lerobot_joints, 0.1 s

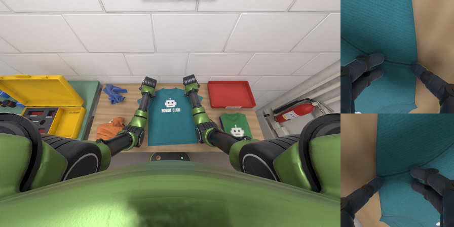R joints -11 20 76 -18 -59 -151, 648 -141 28, 0 0 -100, -97 24 0, 39, tips 0 -29 145, 12 27 147, -12 27 147. L joints -11 17 80 -20 -61 -148, 630 152 28, 0 0 -100, 95 30 0, 39, tips 0 29 146, 12 -27 147, -12 -27 147. Torso joints 657. Base. Head 0 66. Camera 94 0 839, 40 0 -92, 0 -100 0
{"right_j1.pos": -10.9, "right_j2.pos": 19.6, "right_j3.pos": 75.7, "right_j4.pos": -18.0, "right_j5.pos": -59.3, "right_j6.pos": -151.0, "right_grip.pos": 31, "right_thumb_x.pos": 0.0, "right_thumb_y.pos": -28.9, "right_thumb_z.pos": 145.4, "right_index_x.pos": 11.5, "right_index_y.pos": 27.5, "right_index_z.pos": 146.7, "right_middle_x.pos": -11.5, "right_middle_y.pos": 27.5, "right_middle_z.pos": 146.7, "left_j1.pos": -10.6, "left_j2.pos": 16.5, "left_j3.pos": 80.1, "left_j4.pos": -20.1, "left_j5.pos": -61.3, "left_j6.pos": -147.8, "left_grip.pos": 31, "left_thumb_x.pos": 0.0, "left_thumb_y.pos": 29.0, "left_thumb_z.pos": 145.8, "left_index_x.pos": 11.5, "left_index_y.pos": -27.4, "left_index_z.pos": 146.7, "left_middle_x.pos": -11.5, "left_middle_y.pos": -27.4, "left_middle_z.pos": 146.7, "t1.pos": 656.8, "forward.pos": 0.0, "left.pos": 0.0, "turn_left.pos": 0.0, "pan.pos": 0.1, "tilt.pos": 66.1}

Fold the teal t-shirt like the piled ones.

{"right_j1.pos": -10.9, "right_j2.pos": 19.6, "right_j3.pos": 75.1, "right_j4.pos": -18.1, "right_j5.pos": -58.7, "right_j6.pos": -150.8, "right_grip.pos": 31, "right_thumb_x.pos": 0.0, "right_thumb_y.pos": -28.8, "right_thumb_z.pos": 145.5, "right_index_x.pos": 11.5, "right_index_y.pos": 27.5, "right_index_z.pos": 146.7, "right_middle_x.pos": -11.5, "right_middle_y.pos": 27.5, "right_middle_z.pos": 146.7, "left_j1.pos": -10.6, "left_j2.pos": 16.5, "left_j3.pos": 79.7, "left_j4.pos": -20.2, "left_j5.pos": -60.9, "left_j6.pos": -147.6, "left_grip.pos": 32, "left_thumb_x.pos": 0.0, "left_thumb_y.pos": 29.6, "left_thumb_z.pos": 145.6, "left_index_x.pos": 11.5, "left_index_y.pos": -27.8, "left_index_z.pos": 146.8, "left_middle_x.pos": -11.5, "left_middle_y.pos": -27.8, "left_middle_z.pos": 146.8, "t1.pos": 656.8, "forward.pos": -0.1, "left.pos": 0.0, "turn_left.pos": 0.0, "pan.pos": 0.1, "tilt.pos": 66.1}
